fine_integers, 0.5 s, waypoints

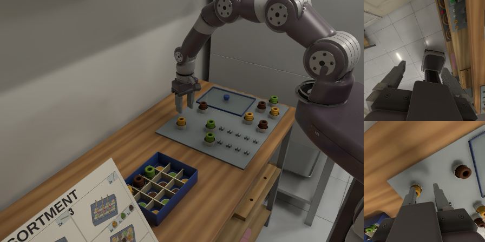R 248 -638 82, 0 -1 -100, -97 -25 0, 46. L 425 230 267, 0 0 -100, 0 -100 0, 94. Base. Camera 682 311 727, -34 -75 -56, -91 40 0
24809,-63780,8215,24751,-19223,110,4579,42545,23006,26742,-31391,1,28,9400,0,0,0

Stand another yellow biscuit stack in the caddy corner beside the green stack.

27351,-60261,8137,23365,-20941,140,4579,42556,23027,26731,-31402,2,29,9400,-24,-13,-2
